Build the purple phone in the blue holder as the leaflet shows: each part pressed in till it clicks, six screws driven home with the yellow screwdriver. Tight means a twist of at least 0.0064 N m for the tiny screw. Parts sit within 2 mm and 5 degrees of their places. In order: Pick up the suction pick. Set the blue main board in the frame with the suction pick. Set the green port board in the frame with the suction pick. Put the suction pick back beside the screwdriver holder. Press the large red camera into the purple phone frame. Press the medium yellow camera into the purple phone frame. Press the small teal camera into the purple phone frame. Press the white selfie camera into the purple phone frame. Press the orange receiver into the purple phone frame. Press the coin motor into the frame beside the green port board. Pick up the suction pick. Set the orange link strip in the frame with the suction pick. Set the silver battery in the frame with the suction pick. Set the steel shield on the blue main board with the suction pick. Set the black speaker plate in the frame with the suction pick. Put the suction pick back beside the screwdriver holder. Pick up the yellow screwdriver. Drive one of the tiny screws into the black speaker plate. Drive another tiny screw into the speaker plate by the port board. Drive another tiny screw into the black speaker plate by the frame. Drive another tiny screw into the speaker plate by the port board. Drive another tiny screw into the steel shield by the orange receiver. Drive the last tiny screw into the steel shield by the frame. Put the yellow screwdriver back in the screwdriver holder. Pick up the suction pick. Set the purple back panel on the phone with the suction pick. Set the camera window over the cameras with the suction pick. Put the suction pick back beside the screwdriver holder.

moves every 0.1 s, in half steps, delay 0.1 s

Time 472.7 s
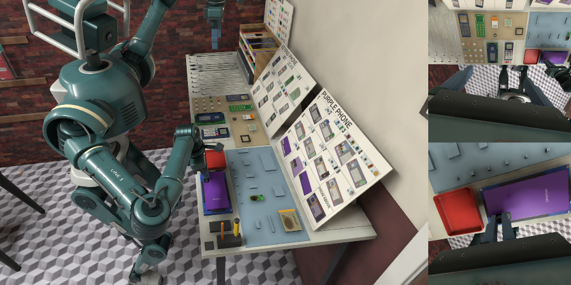C541 R488687421522596515510513401011e455637338 L499597507500600499489499401110e448567557

R501514496527502504500
R502516498511502502500
R500516498
hold
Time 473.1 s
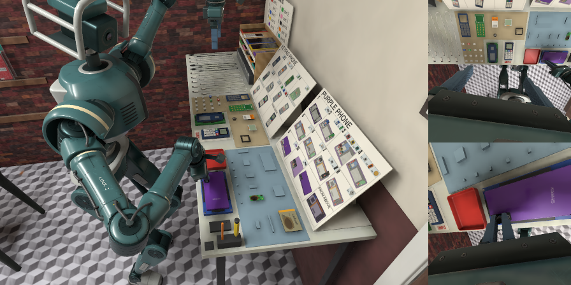C541 R488687420521593531509530405011e449638334 L499597507500600499489499401110e448567557

R500516500
hold
R500512498
R500510498
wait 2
R500500498
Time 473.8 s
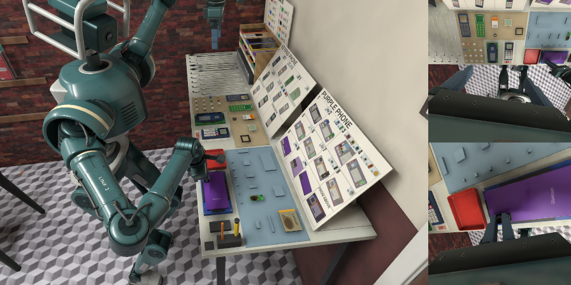C541 R488687421521593532509530405011e449638334 L499597507500600499489499401110e448567557

R500492498498500500500
R500484490494500499500
R500478478488500498500
R503484445484500499500
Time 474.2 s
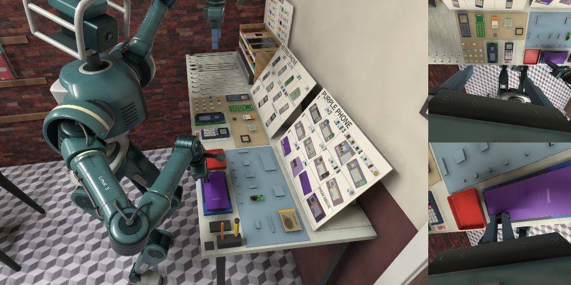C541 R488684418521594527509526404011e449636333 L499597507500600499489499401110e448567557

R506492412484500499500
R508498387484500499500
R508500375482500499500
R508500371482500499500
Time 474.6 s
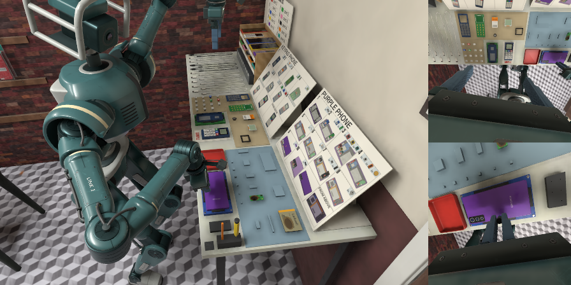C541 R490683396522596515510513401011e437630325 L499597506500600499489499401110e448567557

R508500371482500499500
R508500369484500499500
R508504371486500498500
R507518390
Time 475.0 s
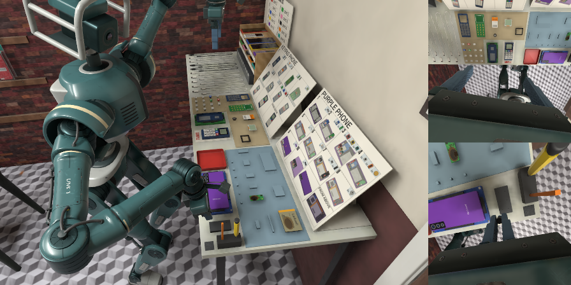C541 R491683372523597505510503401011e425626320 L499597507500600499489499401110e448567557

R506534412496500501500
R504540451
R501536482
R500526498
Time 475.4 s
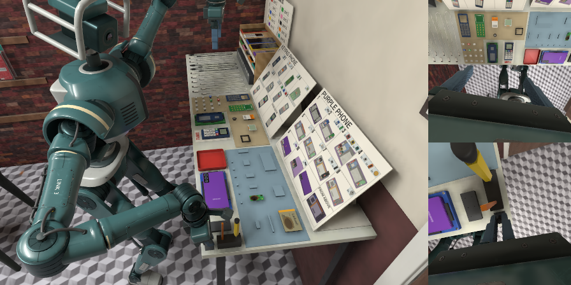C541 R492691357523597503510501401011e416625317 L499597506500600499489499401110e448567557

R500516502
hold
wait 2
R500500500500500500500
hold
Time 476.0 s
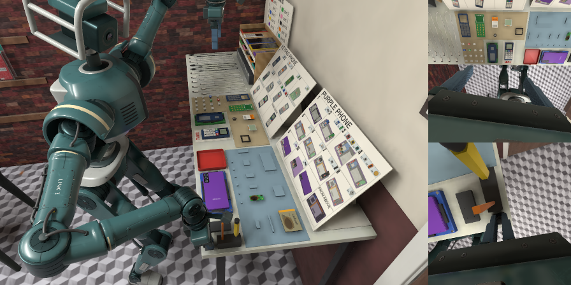C541 R492692357524597503510500401011e416625317 L499597507500600499489499401110e448567557

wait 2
R502500500500500500515
hold
R500500500
hold
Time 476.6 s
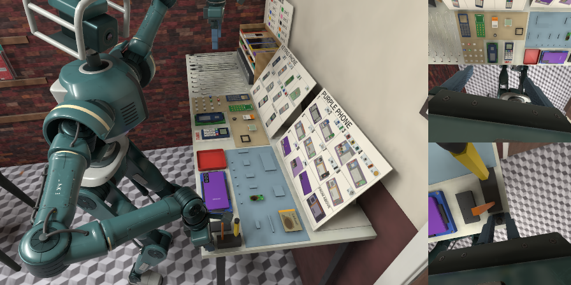C541 R492692357524597503510500401026e416626318 L499597507500600499489499401110e448567557

hold
hold
R500482502
R498462502500500502500
R494454501501500506500
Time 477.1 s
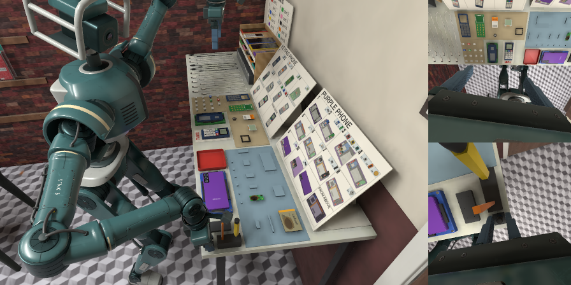C541 R492691357524597503510500401026e416625317 L499597506500600499489499401110e448567557

R486454500500500512500
R469434499498500514500
R449412500499500516540
R433402500499500518540
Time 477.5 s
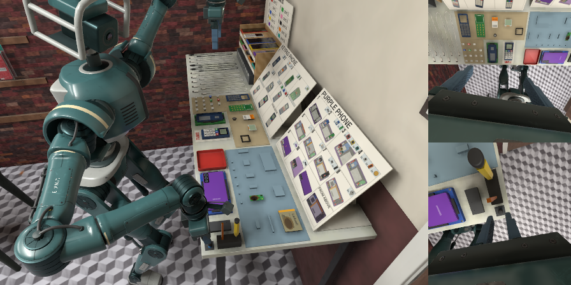C541 R487677357515599502510500401026e414621317 L499597506500600499489499401110e448567557

R432410503497500521540
R445432501497500519540
R464458502499500516540
R482480501500500510540
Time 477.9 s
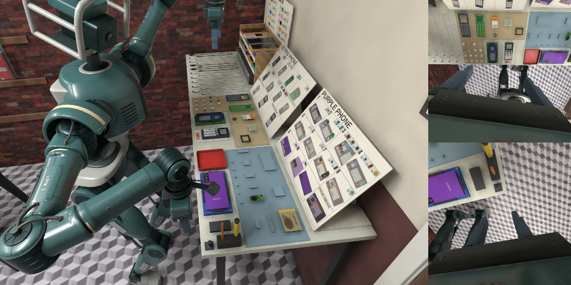C541 R476661357504600500510500401056e411619317 L499597507500600499489499401110e448567557

R496494499501500504540
R500500500500500500536
hold
hold
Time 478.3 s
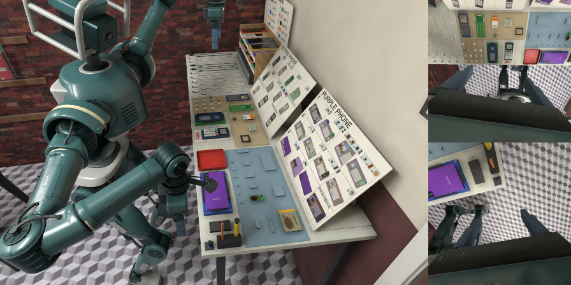C541 R473659357500600500510500401097e412618317 L499597507500600499489499401110e448567557

hold
hold
hold
hold
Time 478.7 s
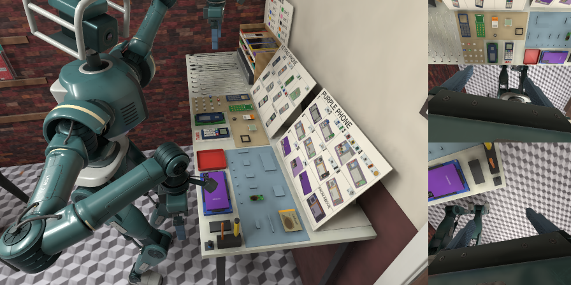C541 R473659357500600500510500401110e412618317 L499597507500600499489499401110e448567557

hold
hold
hold
hold
